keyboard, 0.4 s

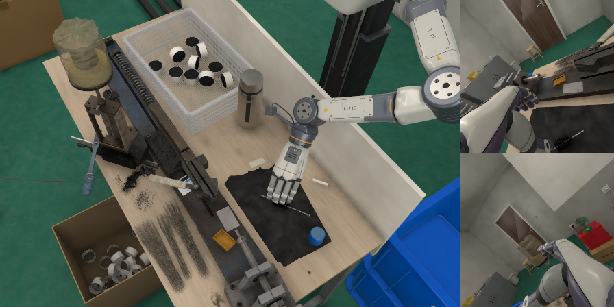R -200 692 980, 25 9 -96, -96 -8 -26, 96, tips 15 -12 123, 21 106 124, 4 106 125, -13 107 122, -28 104 102. L 148 1025 565, -5 99 -14, 44 14 89, 73, tips 15 -3 124, 21 -91 125, 4 -90 126, -13 -91 122, -28 -92 108. Camera 1163, 1 84 55, 100 -1 0

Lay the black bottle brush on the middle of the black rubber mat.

L> a6 r25 s2 k4 e1 j3 x1
